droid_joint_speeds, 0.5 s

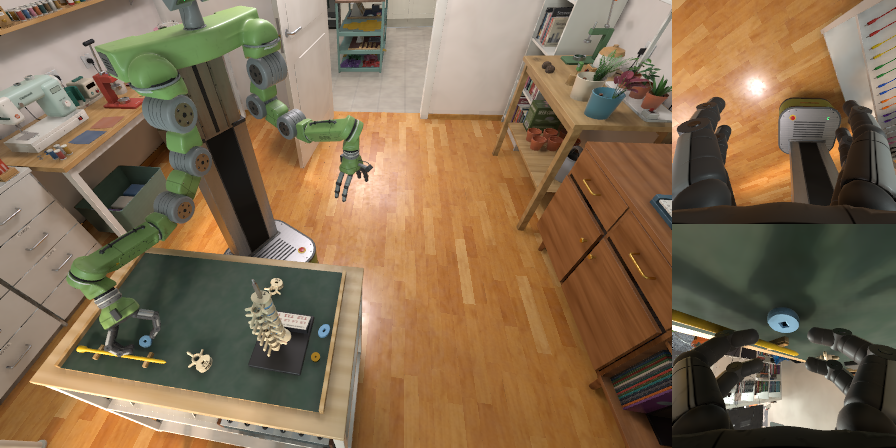R joints 75 3 39 60 68 -102 -122, 360 -659 33, 63 -10 -77, 15 99 0, 48, tips 18 -32 131, 18 32 131, -18 31 131, -18 -32 130. L joints 0 -28 91 47 55 -142 145, 469 195 94, 0 0 -100, 0 -100 0, 126, tips 18 74 147, 18 -74 147, -18 -74 147, -18 74 147. Torso joints 623. Base. Camera 1051 -551 877, -47 51 -72, 77 63 -6

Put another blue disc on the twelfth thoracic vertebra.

[0.00, 0.02, -0.06, -0.03, -0.03, 0.08, -0.07, 0.79, 0.000, 0.012, -0.001, 0.000, -0.018, 0.000, 0.000, -0.020, -0.001, 0.000, 0.019, 0.000, 0.00, 0.01, 0.00, 0.00, 0.00, 0.00, 0.00, 0.00, 0.000, 0.000, 0.000, 0.000, 0.000, 0.000, 0.000, 0.000, 0.000, 0.000, 0.000, 0.000, 0.000, 0.000, 0.000, 0.000]
